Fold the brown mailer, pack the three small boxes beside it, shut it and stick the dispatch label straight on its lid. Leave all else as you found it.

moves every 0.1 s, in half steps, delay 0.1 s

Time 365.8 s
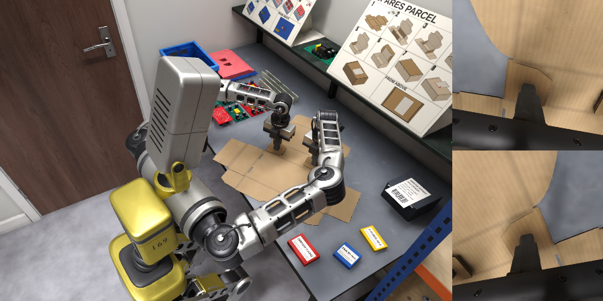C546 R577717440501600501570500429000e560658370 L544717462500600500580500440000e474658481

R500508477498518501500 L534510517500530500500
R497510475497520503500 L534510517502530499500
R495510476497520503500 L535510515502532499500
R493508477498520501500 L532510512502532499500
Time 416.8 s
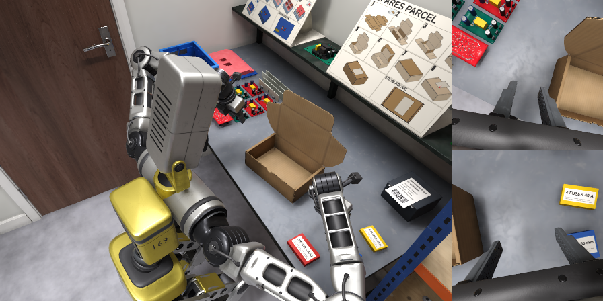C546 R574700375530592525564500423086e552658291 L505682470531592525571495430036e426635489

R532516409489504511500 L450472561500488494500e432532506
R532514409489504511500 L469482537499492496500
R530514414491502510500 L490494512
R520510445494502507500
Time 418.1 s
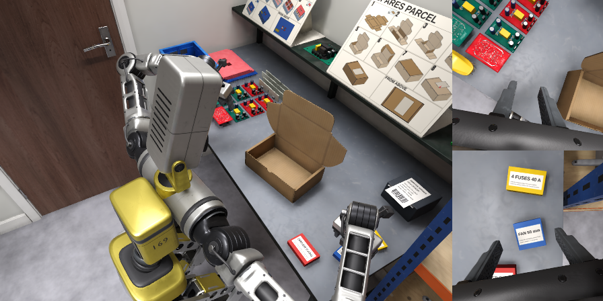C546 R582704351520597516562500422086e542674279 L496677480532591527575492435036e412641490

hold
R500538500
R499574498
R499572496
R499544498
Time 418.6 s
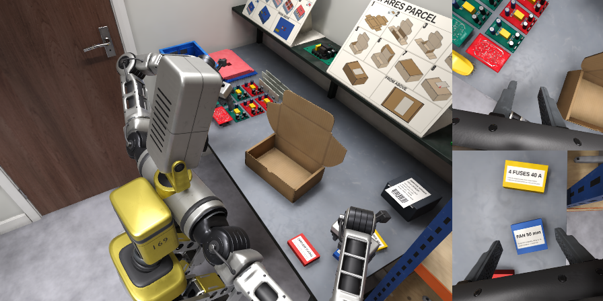C546 R583712351520597516562500421086e541676278 L496677480532591527575492435036e412641490

R500520500
R500506500
hold
R500500500500500500462
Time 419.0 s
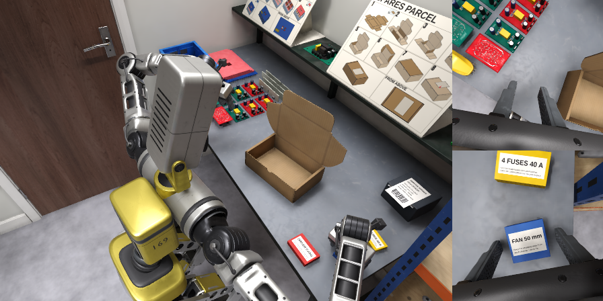C546 R583718350520597516562500422086e540677278 L496677480532591527575492435036e412641490

hold
hold
hold
R500494500
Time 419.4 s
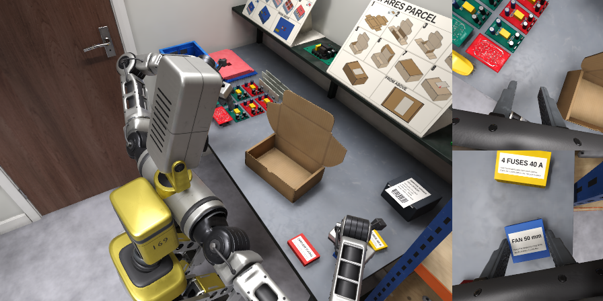C546 R583718350520597516562500422056e540677278 L496677480532591527575492435036e412641490

R500466500
R500440500500500500490
R500454500
R500484500
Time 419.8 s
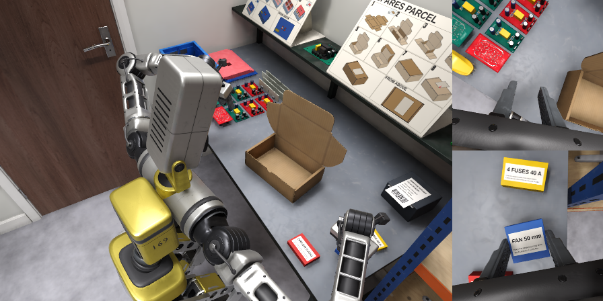C546 R582710350520597516562500422056e541676278 L496677480532591527575492435036e412641490

hold
hold
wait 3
R495460510
R489426523
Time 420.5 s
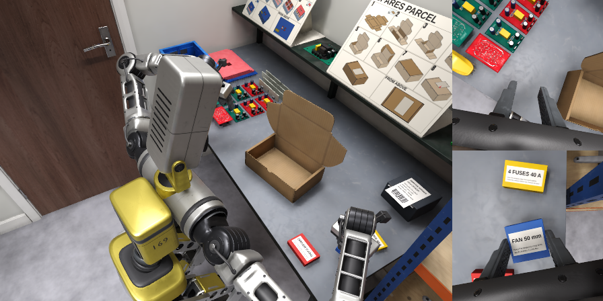C546 R582709350520597516562500421056e541675279 L496677480532591527575492435036e412641490

R477434551
R465464577
R459480590500498500500e537428554
R456482593e533424560
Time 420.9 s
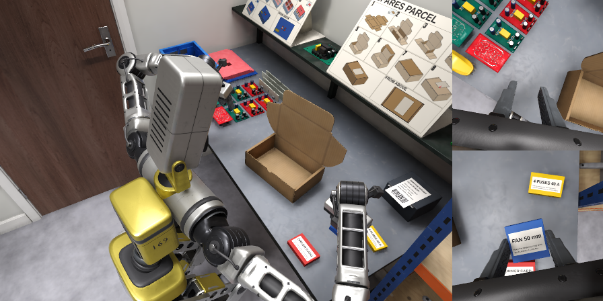C546 R577697363520597516562500422056e548665285 L496677480532591527575492435036e412641490

R457480591e530428568
R458482593e529434577
R458484593e524438583
R456490593e519444585
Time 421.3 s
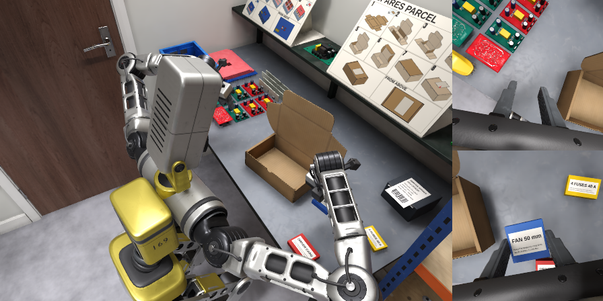C546 R567693383520597516562500422056e555649300 L496677480532591527575492435036e412641490

R456496593502498499500e513450591
R458500595e508456595
R458500595e505464599
R458502593501498502500e498470599
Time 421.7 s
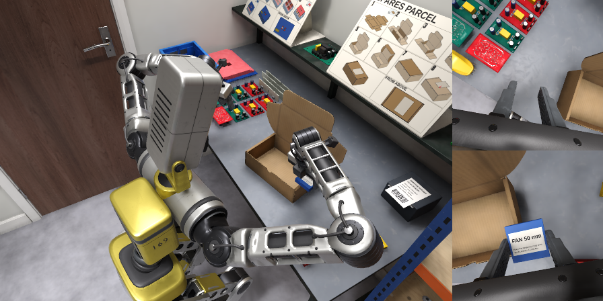C546 R558692403521597516563499422056e558638320 L496677480532591527575492435036e412641490

R458502593
R456502593
R456502593502498499500
R458502593
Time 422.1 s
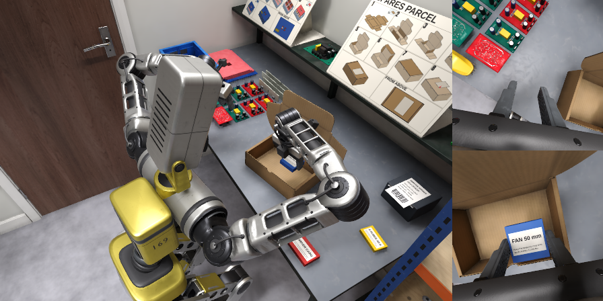C546 R548693423519597516564500423056e557633342 L496677480532591527575492435036e412641490

R458504593e469494595
R460514587e467500589
R474546561e482516566
R488578530
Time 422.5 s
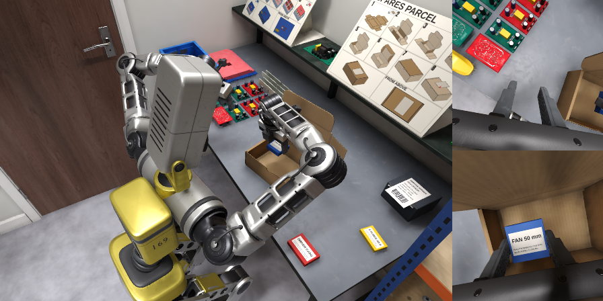C546 R539695443520597516564500423056e551632363 L496677480532591527575492435036e412641490

R497590510
R499586503
R500566500
R499542498
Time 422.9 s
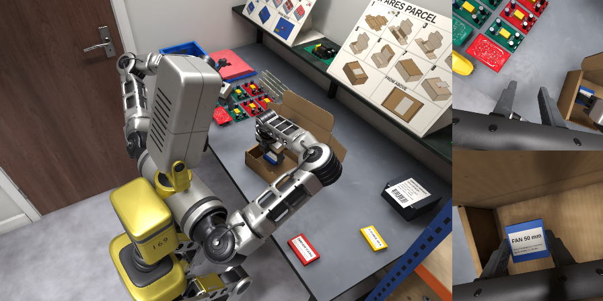C546 R539714445520597517564500423056e552639371 L496677480532591527575492435036e412641490

R499518498
hold
R502500499
hold
hold
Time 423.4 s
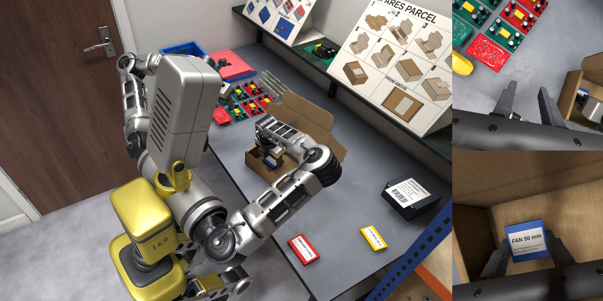C546 R538717445520597517564500423056e552641372 L496677480532591527575492435036e412641490

hold
R500500500500500500514
R500500500500500500508
hold
hold
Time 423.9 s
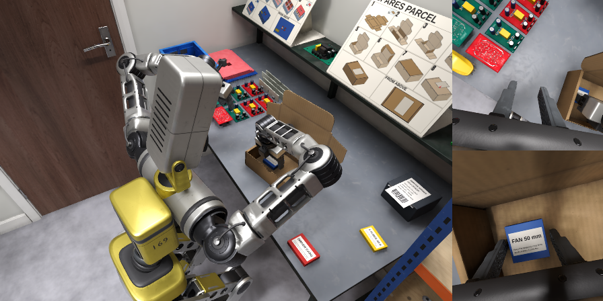C546 R539717445520597517564500423068e552642372 L496677480532591527575492435036e412641490

R500476500
R500434500
R500402500e484458480
R500392500e480456480
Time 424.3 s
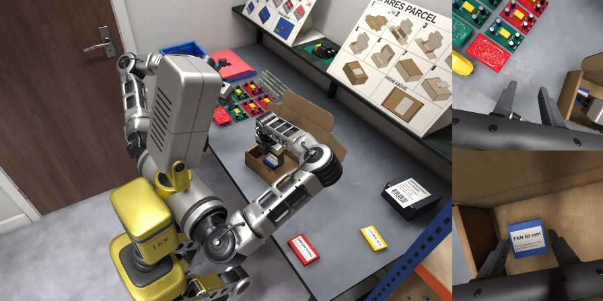C546 R539711445520597517564500423064e552639370 L496677480532591527575492435036e412641490

R513416482500500500540e493466469
R534456449500504500500
R552486423500506500500
R558496416500508500500
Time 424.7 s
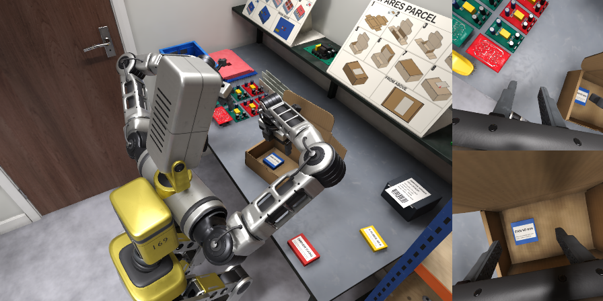C546 R542694440520597517563500423103e551632362 L496677480533591527575492435036e412641490

R557496417498508501500
R557494417498506501500
R557496417500506500500e512510412
R557496417500508500500e506510414
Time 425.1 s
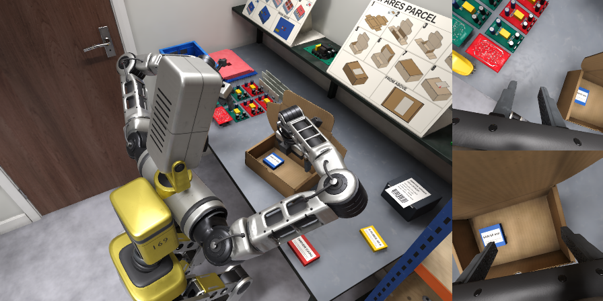C546 R554693422521597516559501420104e557634342 L496677480533591527575492435036e412641490

R558496421497508499500
R562498421497508499500
R565500422500510500500
R565500422500510500500
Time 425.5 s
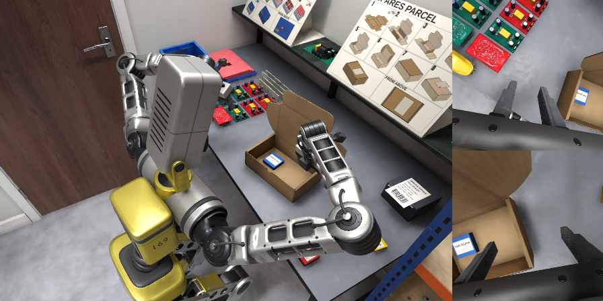C546 R567692404522597514555500416104e559638324 L496677480533591527575492435036e412641490

R565500422498510501500e491526435
R565500422498510501500
R566502424499510498500
R566506426499510498500
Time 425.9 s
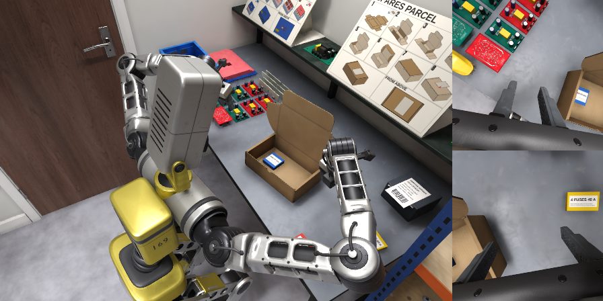C546 R581692387522597513548501413104e557645309 L496677480532591527575492435036e412641490

R566518431500514500500
R566534437500518500500e493526469
R568548442499522498500
R568552447499522498500
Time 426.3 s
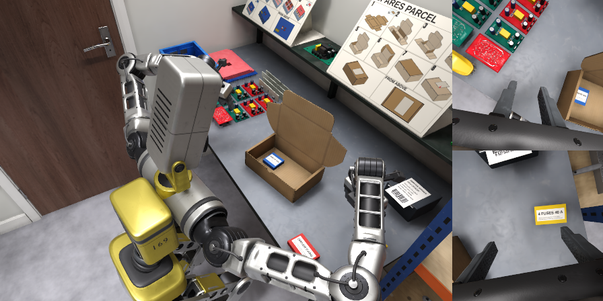C546 R595696372523597511539501408104e556652300 L496677480533591527575492435036e412641490

R551544460498516501500
R525522480500508500500
hold
hold
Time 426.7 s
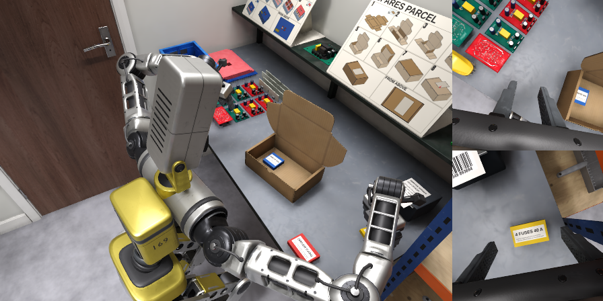C546 R606705364524597508528500404104e556656298 L496677480532591527575492435036e412641490

hold
hold
R500538500
R500572500500498500500e505530496
R501570497
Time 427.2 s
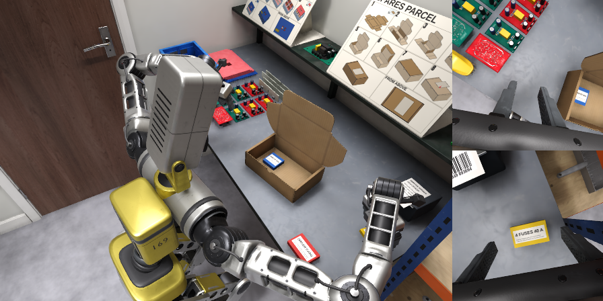C546 R606707364525597508528500404104e556657297 L496677480533591527575492435036e412641490

R500544500
R500520500
R500506500
hold
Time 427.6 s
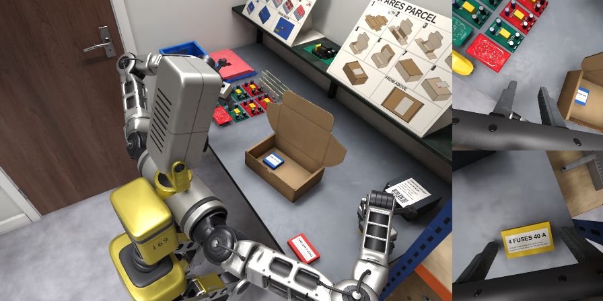C546 R606718364525597508529500404104e556661297 L496677480532591527575492435036e412641490

R500500500500500500462
hold
hold
hold
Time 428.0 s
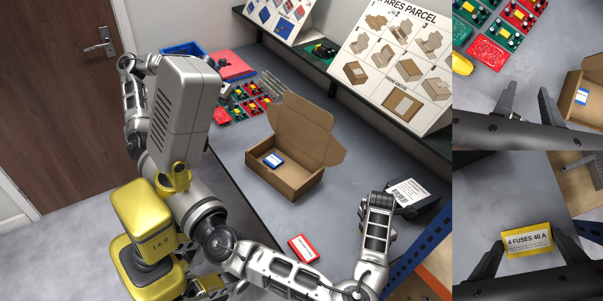C546 R606718364525597508529500404074e556661297 L496677480532591527575492435036e412641490

R500496500
R500466500
R500440500
R498452501
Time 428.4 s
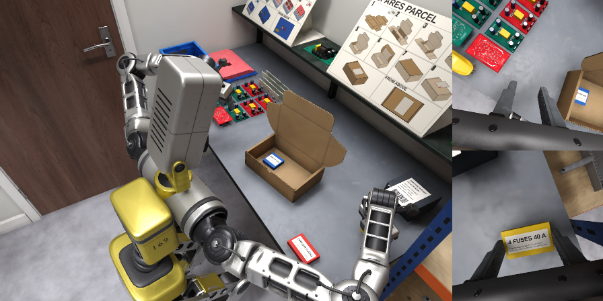C546 R606713364525597508529500404074e556661297 L496677480532591527575492435036e412641490

hold
hold
hold
R492458507500498500500
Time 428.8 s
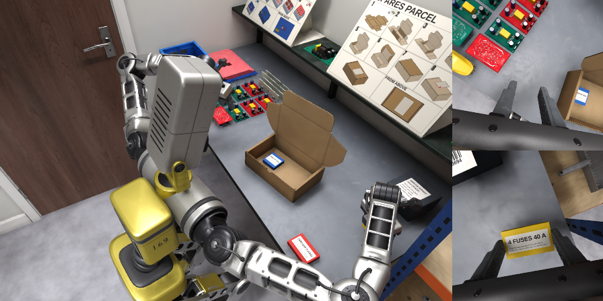C546 R606709364525597508529500404074e556659297 L496677480532591527575492435036e412641490

R480420516500494500500
R456420536500486500500
R433448555498478501500e500464517
R423468567498478501500
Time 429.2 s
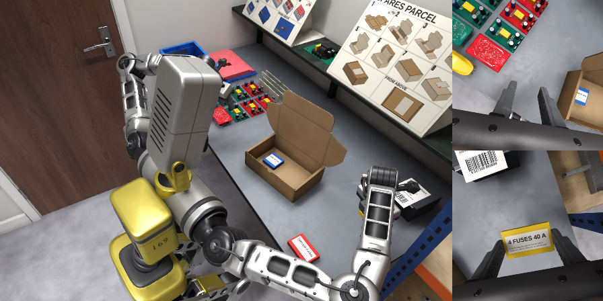C546 R599696369524597510536500407074e556656299 L496677480532591527575492435036e412641490

R423478574500482500500
R427490579500486500500
R428496582501488502500
R428500582501488502500e510464562
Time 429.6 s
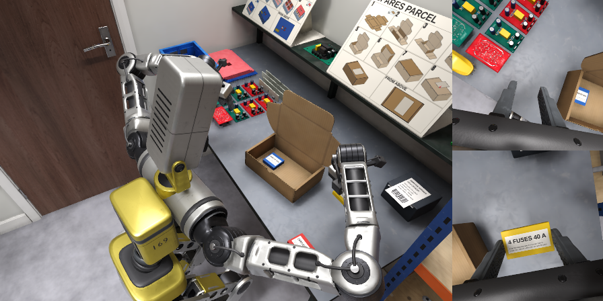C546 R583692385523597512548499412074e558648307 L496677480532591527575492435036e412641490

R430500582502488499500e506464568
R432500585502490499500e505466575
R437500588501490502500e503470582
R451502593501488502500
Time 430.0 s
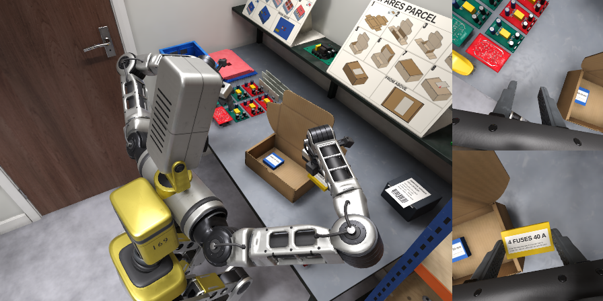C546 R568692404522597514554500416074e560641322 L496677480532591527575492435036e412641490

R465504601502488499500
R478508606502488499500
R487514601500486500500
R492548571e498516569
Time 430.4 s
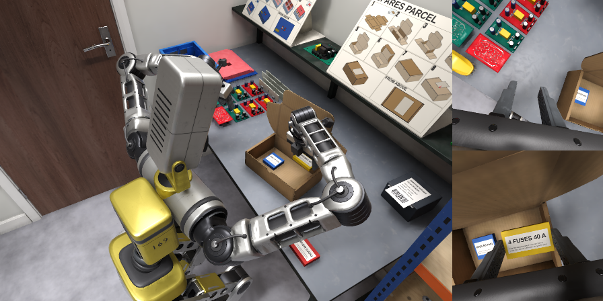C546 R561693426520597516562500421074e560637343 L496677480532591527575492435036e412641490

R497580537502496499500e507528540
R501594515e512534521
R501588504e512532510
R502564499
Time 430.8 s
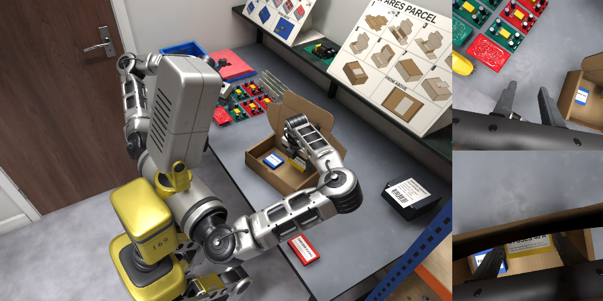C546 R560710433520597516564500423074e560643354 L496677480532591527575492435036e412641490

R501542497
R499520498
hold
hold
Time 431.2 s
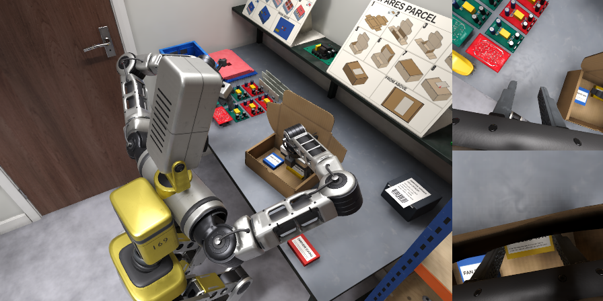C546 R560717433520597517564500423074e562647355 L496677480532591527575492435036e412641490

R502502499500500500514
R502502499500500500508
hold
hold
R500492500
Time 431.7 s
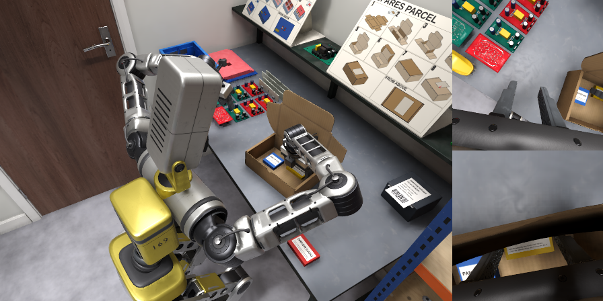C546 R560718433520597517564500423082e562647355 L496677480532591527575492435036e412641490

R500454500
R500412500
R500394500
R497400493498500501528
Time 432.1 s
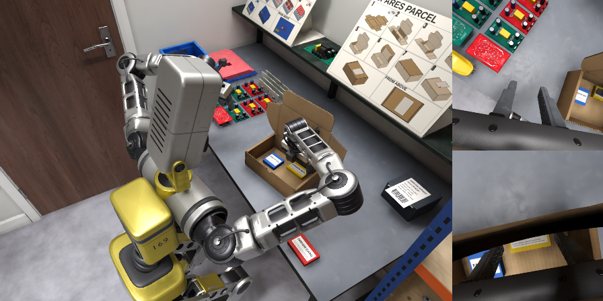C546 R560708433520597517564500423082e561643353 L496677480532591527575492435036e412641490

R492436456496502506500e492470462
R484474416493506509500
R480494396490508512500
R480498394490508514500
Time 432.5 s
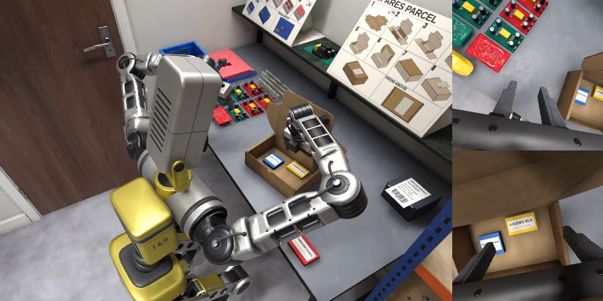C546 R558694424517598514563500422110e559637345 L496677480532591527575492435036e412641490

R479498393490508514500 L500500500
R479496393490510512500
R479496393488510513500e492512415
R480498394488508513500e487518415
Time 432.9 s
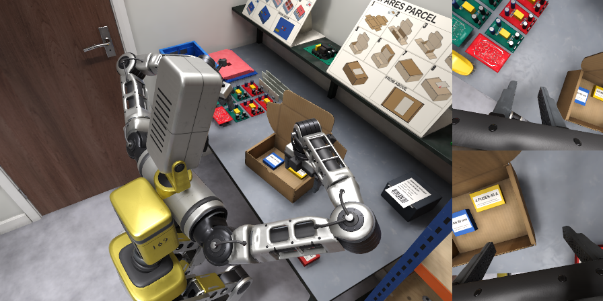C546 R554693401508599507558501418110e560640326 L496677480532591527575492435036e412641490

R484508395492508512500e486532411
R491522397495510508500e483546408
R498534398497510503500
R502542403498510501500
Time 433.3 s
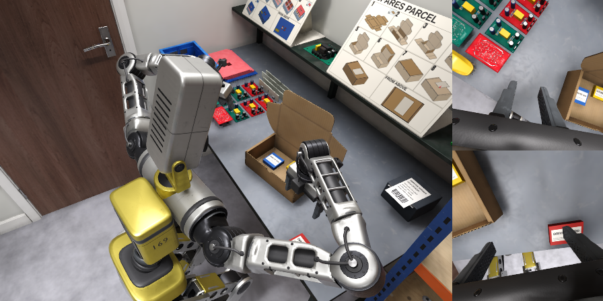C546 R551694379500600501552501415110e557646306 L496677480532591527575492435036e412641490

R503544405498508501500
R501542412498508501500
R501528444
hold
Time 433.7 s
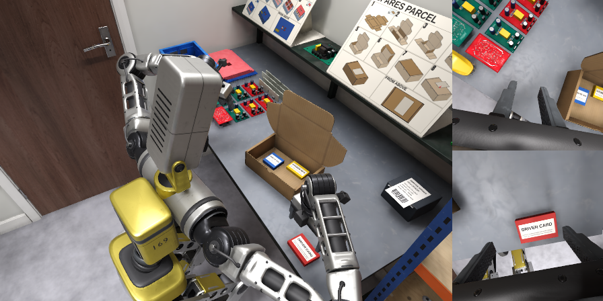C546 R551703358500600501546501411110e549663287 L496677480532591527575492435036e412641490

R501502497
hold
R500506500
R502538499
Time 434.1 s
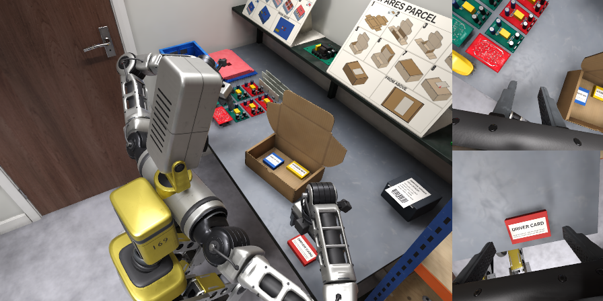C546 R551704356500600500546500411110e548666285 L496677480532591527575492435036e412641490

R504570499500498500500
R502568499
R500544500500498500500
R500520500
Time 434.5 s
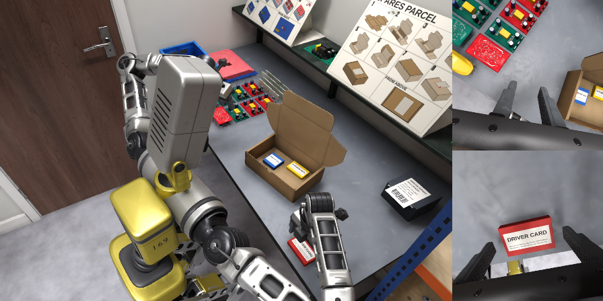C546 R552716356500600500547500412110e547669284 L496677480532591527575492435036e412641490

hold
hold
R500500500500500500467
hold
